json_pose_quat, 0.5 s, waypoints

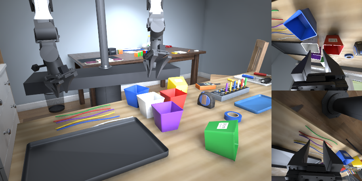R 355 -243 101, 5 24 -97, -67 73 15, 43. L 390 159 145, 48 -16 -86, -7 97 -22, 39. Camera 1145 -143 364, -90 26 -34, 29 96 -3
{"right": {"position": [0.355, -0.243, 0.101], "rotation": [0.066, -0.353, 0.927, 0.107], "gripper": 0.043}, "left": {"position": [0.390, 0.159, 0.145], "rotation": [0.243, -0.062, 0.963, -0.100], "gripper": 0.039}}

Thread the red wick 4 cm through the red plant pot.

{"right": {"position": [0.369, -0.184, 0.078], "rotation": [0.132, -0.574, 0.790, 0.172], "gripper": 0.021}, "left": {"position": [0.436, 0.262, 0.124], "rotation": [0.432, -0.081, 0.897, -0.049], "gripper": 0.036}}
